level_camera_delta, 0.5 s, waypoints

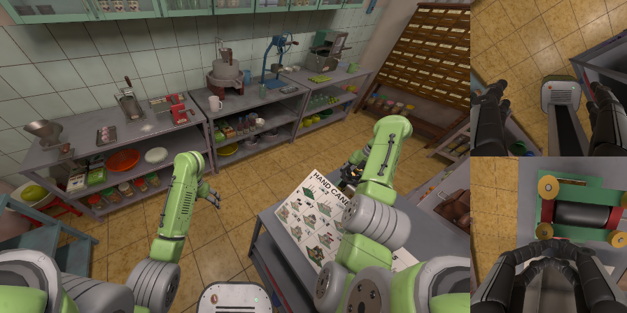R 482 542 390, 0 100 -1, 63 0 -78, 0, tips 17 -4 142, 18 3 143, -18 6 145, -18 -4 145. L -144 625 324, 0 100 0, 100 0 -1, 126, tips 18 74 147, 18 -74 147, -18 -74 147, -18 74 147. Base. Camera 713, 0 72 69, 100 0 0

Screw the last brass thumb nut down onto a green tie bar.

R515498504500456500539t502477504i500523504m500519502r500479501 L501500501500500500500 B500500500
